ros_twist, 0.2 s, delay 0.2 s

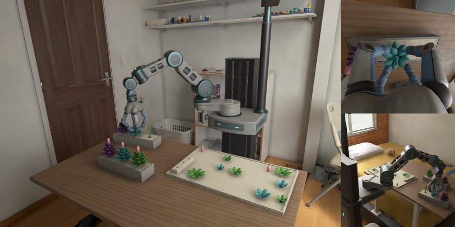R 467 -415 106, -3 4 -100, 62 78 2, 58, tips 0 -40 158, 38 0 157, 0 37 157, -38 0 158. Base. Camera 1450 539 601, -78 -55 -30, -57 82 -4

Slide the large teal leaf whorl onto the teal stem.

twist: {linear: {x: -0.001, y: -0.001, z: -0.014}, angular: {x: 0.00, y: 0.00, z: 0.00}}
gripper: {position: 0.054}
thumb: {thumb_x: 0.000, thumb_y: 0.000, thumb_z: 0.000}
index: {index_x: 0.000, index_y: 0.000, index_z: 0.000}
middle: {middle_x: 0.000, middle_y: 0.000, middle_z: 0.000}
ring: {ring_x: 0.000, ring_y: 0.000, ring_z: 0.000}
cmd_vel: {linear: {x: 0.000, y: 0.000}, angular: {z: 0.00}}
